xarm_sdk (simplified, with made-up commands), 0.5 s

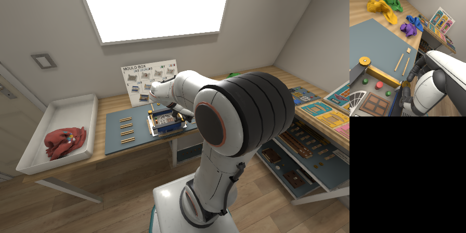R 476 -92 85, 1 0 -100, -5 -100 0, 7, tips 25 46 155, 25 85 157, 9 63 90, -14 60 80, -31 60 72. Base. Camera 15 130 669, 64 -23 -73, -34 -94 0
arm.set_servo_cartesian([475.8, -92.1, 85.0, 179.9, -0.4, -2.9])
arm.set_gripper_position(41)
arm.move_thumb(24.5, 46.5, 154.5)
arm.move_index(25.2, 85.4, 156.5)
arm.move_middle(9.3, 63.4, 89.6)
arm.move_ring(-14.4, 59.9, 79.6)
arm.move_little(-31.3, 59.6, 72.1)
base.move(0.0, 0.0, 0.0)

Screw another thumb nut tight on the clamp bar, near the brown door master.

arm.set_servo_cartesian([477.5, -87.5, 83.1, 179.9, 0.0, -69.6])
arm.set_gripper_position(0)
arm.move_thumb(25.4, 52.8, 152.0)
arm.move_index(26.4, 78.5, 153.2)
arm.move_middle(9.3, 63.5, 89.6)
arm.move_ring(-14.7, 60.3, 79.5)
arm.move_little(-30.5, 59.1, 72.1)
base.move(-0.1, -0.1, 0.0)
